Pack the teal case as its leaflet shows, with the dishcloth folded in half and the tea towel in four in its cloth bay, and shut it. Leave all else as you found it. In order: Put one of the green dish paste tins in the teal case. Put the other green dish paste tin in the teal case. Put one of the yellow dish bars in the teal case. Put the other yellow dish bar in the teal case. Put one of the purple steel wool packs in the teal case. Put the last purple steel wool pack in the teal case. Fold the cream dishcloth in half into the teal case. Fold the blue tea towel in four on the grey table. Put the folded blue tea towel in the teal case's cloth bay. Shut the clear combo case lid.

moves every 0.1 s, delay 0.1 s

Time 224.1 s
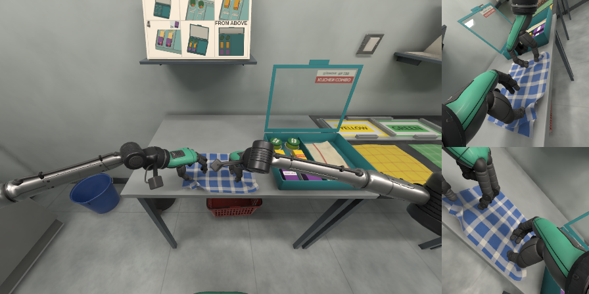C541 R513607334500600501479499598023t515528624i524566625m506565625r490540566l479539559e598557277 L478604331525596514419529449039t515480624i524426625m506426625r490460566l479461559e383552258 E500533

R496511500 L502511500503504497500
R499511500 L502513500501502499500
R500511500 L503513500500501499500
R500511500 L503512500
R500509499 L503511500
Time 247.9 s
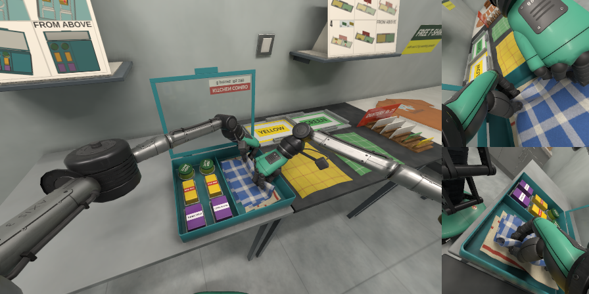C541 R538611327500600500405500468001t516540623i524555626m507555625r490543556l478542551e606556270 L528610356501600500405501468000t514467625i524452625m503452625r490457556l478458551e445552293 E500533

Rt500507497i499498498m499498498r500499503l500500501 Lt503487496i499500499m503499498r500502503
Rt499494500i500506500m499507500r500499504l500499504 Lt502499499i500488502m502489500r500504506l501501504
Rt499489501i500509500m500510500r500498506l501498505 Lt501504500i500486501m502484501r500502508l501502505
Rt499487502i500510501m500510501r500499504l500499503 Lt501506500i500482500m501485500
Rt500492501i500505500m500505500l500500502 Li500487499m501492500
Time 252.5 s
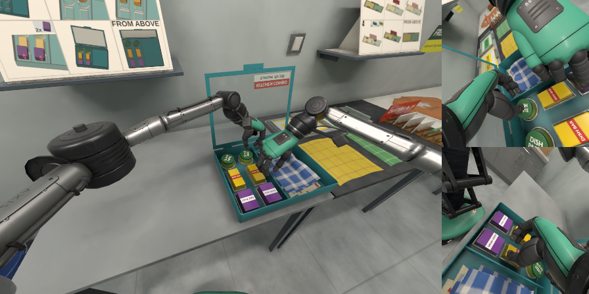C541 R541592328500600500405500468022t515528624i523565625m506565625r490541566l479539559e608549270 L530592357501600500405501468023t515472624i524434625m506434625r490460566l479461559e444543295 E500533

Rt500497500i500503500m500503500 L490500496
Rt500491500i500508500m500508500 L477499490
Rt500486500i500513500m500513500 L463499485
Rt500489500 L457499482
L454499480e449500488
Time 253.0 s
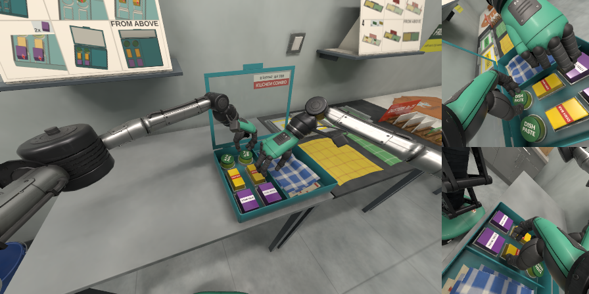C541 R541592328500600500405500468043t515518624i523576625m506576625r490541566l479539559e608549270 L519592352500600501405501468023t515472624i524434625m506434625r490460566l479461559e433544293 E500533

R500498501500501500500 L453499479e450499484
R500492506501504501500 L453499479e453499481
R498484513501509502500 L452500480e456500478
R497476520501514503500 L452500480e458499476
R496470525502517504500 L453499480
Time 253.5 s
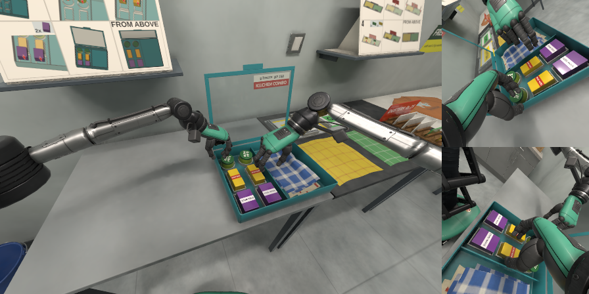C541 R540588331498600501403498476050t515514624i523579625m506579625r490541566l479539559e608548271 L495591342501600501405501467023t515472624i524434625m506434625r490460566l479461559e407545284 E500533

R497467527502518504500 L456500481
R497466527503518504500 L460499483
R497467527503519504500 L469500486
R496467527502519504500 L479499491
R496467528502519504500 L489500495
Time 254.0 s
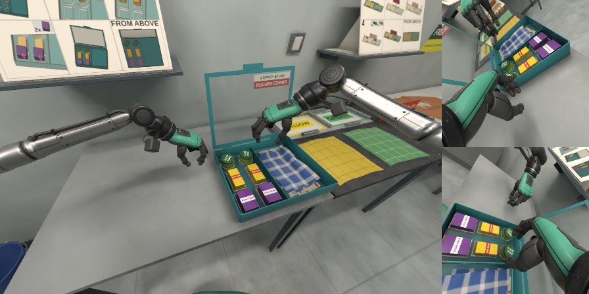C541 R538570345492599506401491509050t515514624i523579625m506579625r490541566l479539559e606544273 L475591333501600501405501468023t515472624i524434625m506434625r490460566l479461559e390544271 E500533

R497467528503519504500e496485506
R497467527503519504500 L500500500
R496467526503518504500
R496467527503518504500
R496467527503519504500
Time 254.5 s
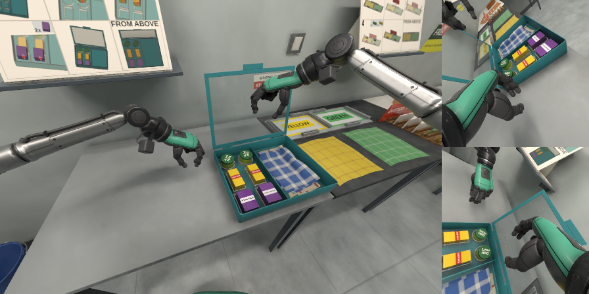C541 R536554360488598513410484541050t515514624i523579625m506579625r490541566l479539559e603538277 L473591332500600500405501468023t515472624i524434625m506434625r490460566l479461559e389544269 E500533

R496467527503519504500
R496467527503519504500
R496467527503519504500
R495467527503519504500
R495467527503519504500e482477511
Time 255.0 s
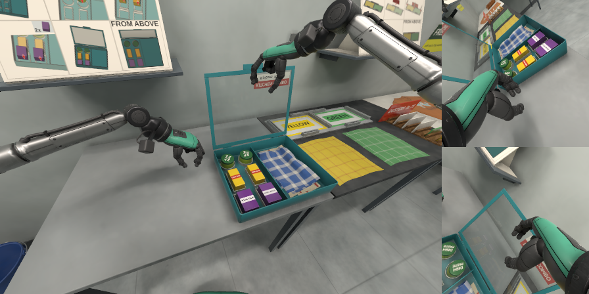C541 R534536375486597521430475567050t515514624i523579625m506579625r490541566l479539559e596530282 L473591332500600500405500468023t515472624i524434625m506434625r490460566l479461559e389544269 E500533

R495468528503519504500
R495470530503519503500
R494474532503518503500
R493479532503517503500
R494487529502516503500
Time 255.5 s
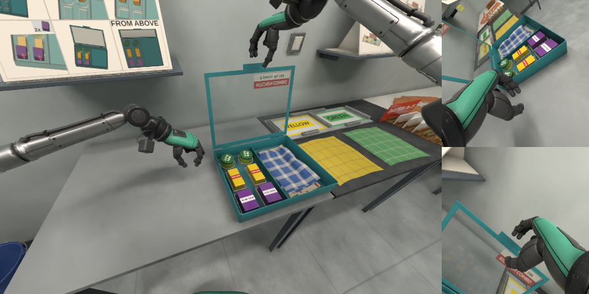C541 R531521390488595529458468585050t515514624i523579625m506579625r490541566l479539559e584519288 L473591332500600500405500468023t515472624i524434625m506434625r490460566l479461559e389544269 E500533

R496501519502511502500
R498514509502506501500
R501522503
R502524501
R500522499
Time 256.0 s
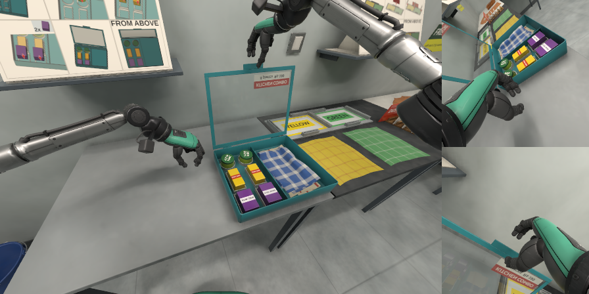C541 R530525398489594533471466589050t515514624i523579625m506579625r490541566l479539559e577519291 L473591332500600500405501468023t515472624i524434625m506434625r490460566l479461559e389544269 E500533

R499518499
R499510499
Re502498499
hold
hold
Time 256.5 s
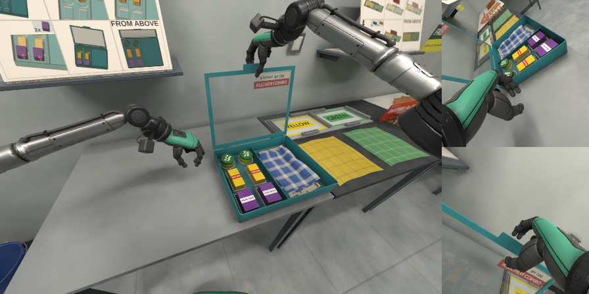C541 R530531397489594533471466589050t515514624i523579625m506579625r490541566l479539559e580523290 L473591332500600500405501468023t515472624i524434625m506434625r490460566l479461559e389544269 E500533

hold
Re498508502
Re495515504
Re492519506
R500499500e491518505
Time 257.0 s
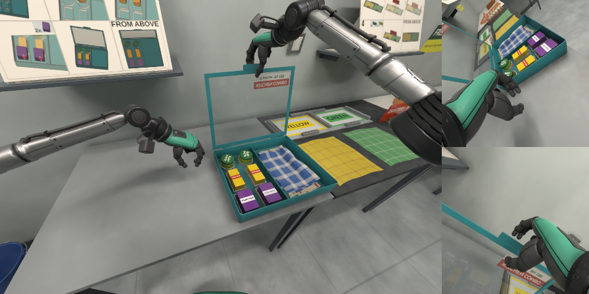C541 R530531398489594533471466589050t515514624i523579625m506579625r490541566l479539559e579525291 L473591332500600500405501468023t515472624i524434625m506434625r490460566l479461559e389544269 E500533

Re490518505
Re489516504
R500499500e487516504
Re486515504
R501499495e491516502
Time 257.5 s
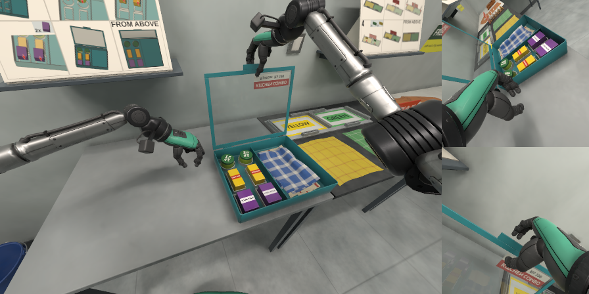C541 R530531398489594532471466589050t515514624i523579625m506579625r490541566l479539559e574534293 L473591332500600500405501468023t515472624i524434625m506434625r490460566l479461559e389544269 E500533

R504496485501499500500e506517497
R507493474502498501500
R510493468502498501500
R511493465502497501500
R511495463502496501500
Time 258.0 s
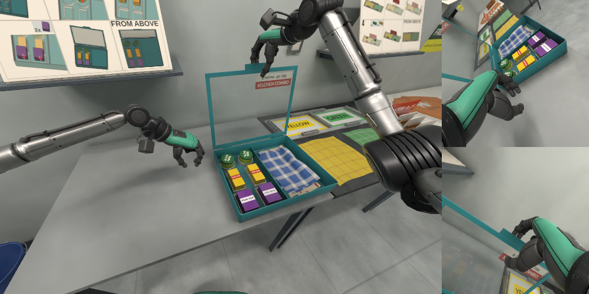C541 R533529387488593535469463588050t515514624i523579625m506579625r490541566l479539559e578543291 L473591332501600500405501468023t515472624i524434625m506434625r490460566l479461559e389544269 E500533

R512497460502493502500
R514500456503491503500
R516503453504490504500
R516508452504489505500
R516513453503488505500
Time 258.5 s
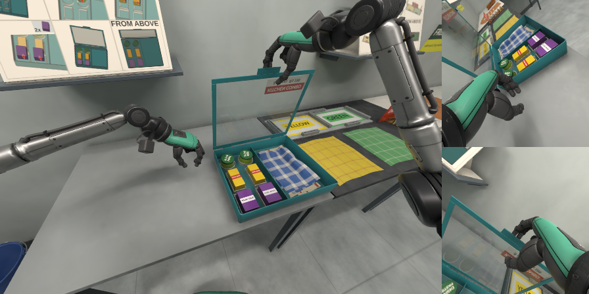C541 R540528365479589540460455580050t515514624i523579625m506579625r490541566l479539559e594554280 L473591332501600500405501468023t515472624i524434625m506434625r490460566l479461559e389544269 E500533

R515517455502487505500
R515520457502487505500
R515522458502487506500
R515525459502487506500
R515529462501487506500e515519448
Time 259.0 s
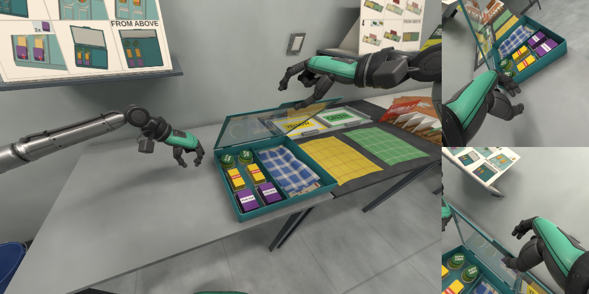C541 R547538343463584539449446567051t515513624i523579625m506579625r490541566l479539559e609566258 L473591332501600500405501468023t515472624i524434625m506434625r490460566l479461559e389544269 E500533

R514533465501487507500t500501500
R513535466501487507500
R512537468501487507500
R511538471500488506500
R510541475499488506500
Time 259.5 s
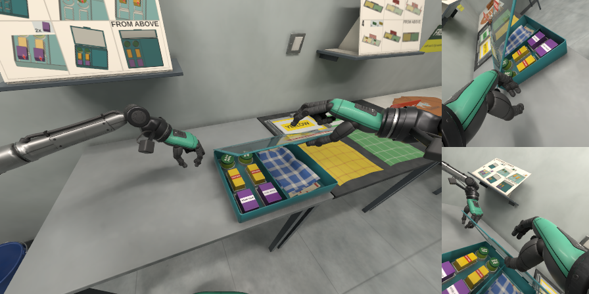C541 R554555325445577532442437552050t515514624i523579625m506579625r490541566l479539559e609581234 L473591332501600500405501468023t515472624i524434625m506434625r490460566l479461559e389544269 E500533

R509544478499488506500t499501500
R508545481499488505500
R507544483499488505500
R507541486499489505500t499502500
R505537490499491504500
